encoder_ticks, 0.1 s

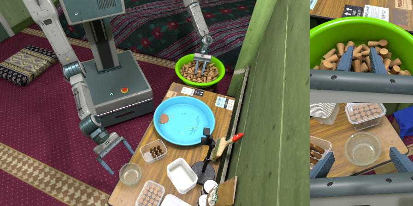R joints 22 -7 69 20 -47 145, 744 -100 102, 68 35 -64, 46 -89 0, 110. L joints -40 56 83 -40 35 -112, 309 528 38, 59 -49 -64, -64 -77 0, 32. Torso joints 419. Camera 1168 -71 927, -62 20 -76, 36 93 -5
2299,1972,2833,2279,1513,3693,110,1594,2680,2995,1588,2448,777,32,419

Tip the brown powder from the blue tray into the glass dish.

2299,1972,2832,2279,1513,3693,110,1531,2759,3079,1693,2376,771,32,419
